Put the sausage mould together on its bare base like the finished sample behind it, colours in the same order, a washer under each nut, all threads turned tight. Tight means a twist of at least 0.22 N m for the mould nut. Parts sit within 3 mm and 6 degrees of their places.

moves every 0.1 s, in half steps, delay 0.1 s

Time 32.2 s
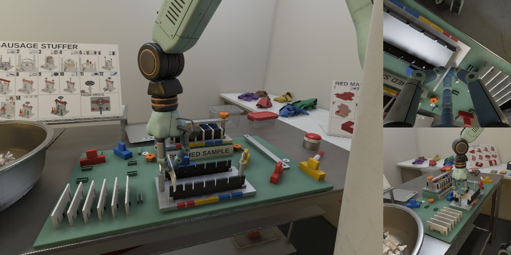C520 R485568355504600500403504476002t500489646i506504646m493504646e530444314

R500510500
R500510500
R500510500
R500512500
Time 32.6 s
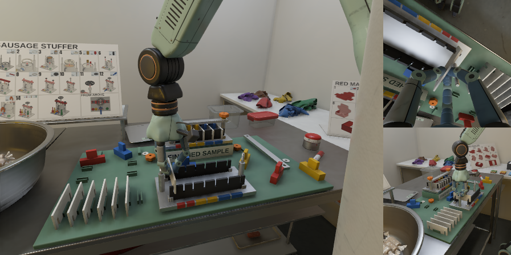C520 R485571355504600500403504476002t500489646i506504646m493504646e529445315

R500512500
R500510500
R500510500
R500510500
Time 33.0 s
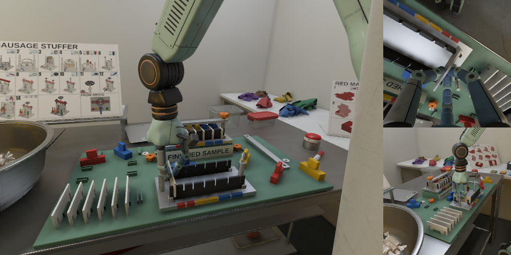C520 R485573355504600500403504476002t500489646i506504646m493504646e528446316

R500510500
R500510500
R500510500
R500510500
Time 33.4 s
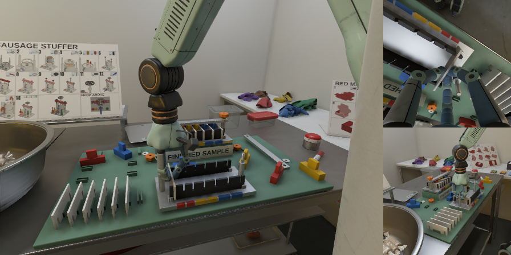C520 R485575355504600500403504476002t500489646i506504646m493504646e527447317

R500508500
R500504500
hold
hold
Rt500504498i496497497m504497497
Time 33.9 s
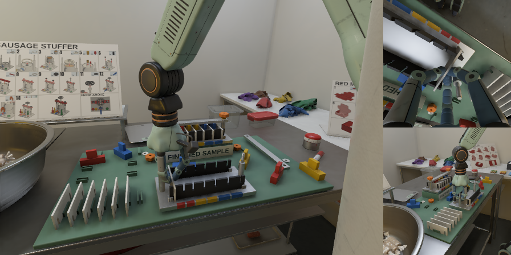C520 R485577355504600500403504476002t500489646i506504646m493504646e526448318

Rt500501500i499500500m501500500
Rt500498500i502501500m498501500
Rt500496500i504502500m496502500
Rt500493500i508504500m494503500
Rt500494500i508503500m494503501
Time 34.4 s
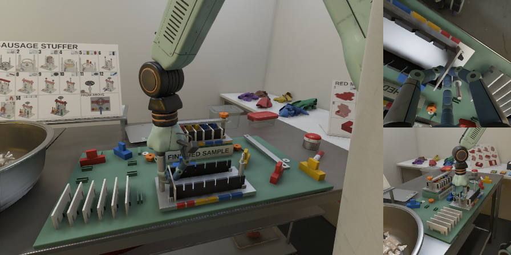C520 R485577355504600500403504476009t500485647i509506646m491506646e526447318

Rt500498500i505502500
Rt500501500m497501500
R500486500
R500460500m499500500
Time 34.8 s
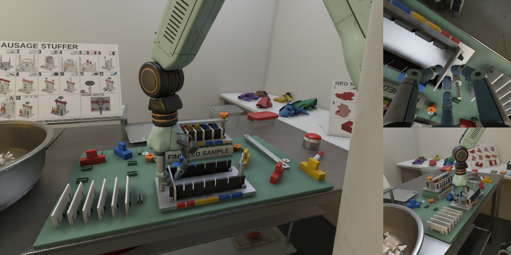C520 R485576355504600500403504476019t500482647i515509646m486509646e526447318

R496434499
R487416494
R462426490502500501500
R427460482500500503500
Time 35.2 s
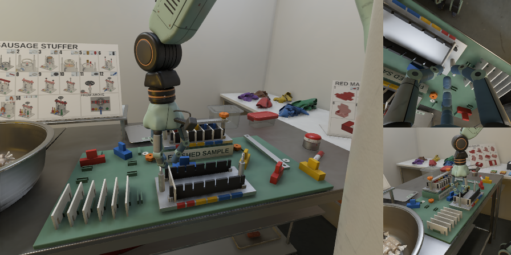C520 R483561355504600501403504476019t500483647i515509646m485509647e532443312

R405490477499500504500
R399502474498498506500
R420526478
R449562487501500506500
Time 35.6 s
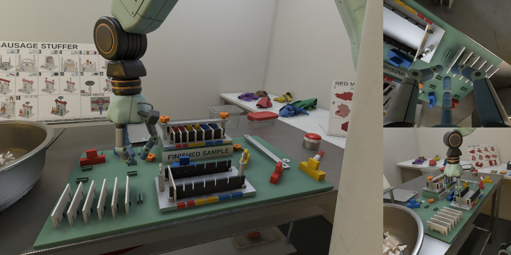C520 R463559349501600500403501475019t500483647i515509646m485509647e525445311

R474578494
R491568498
R500544500
R503518500
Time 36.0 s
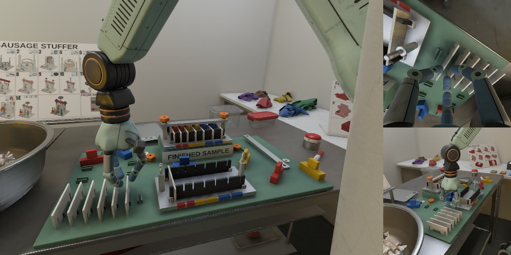C520 R458574348499600500403499475019t500483647i515509646m485509647e515451316

hold
R500500500
hold
hold
R500510500
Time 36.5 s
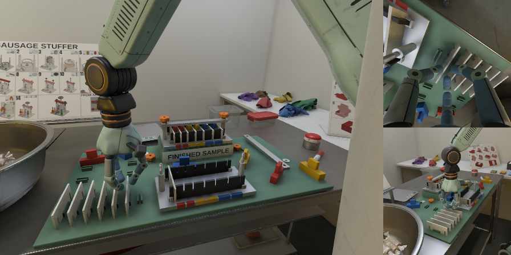C520 R458575348499600500403499475019t500483647i515509646m485509647e514452316

R500522500501500498500
R500526500
R498524499
R501514498
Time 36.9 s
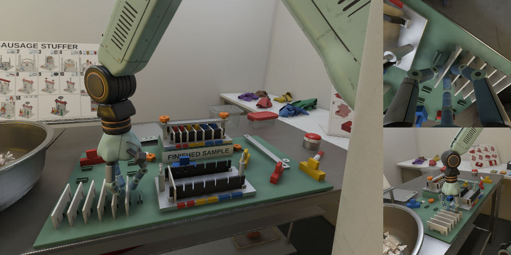C520 R458579348500600501403500475019t500483647i515509646m485509647e512454317

hold
hold
hold
Rt500505500i496498500m504497500
hold
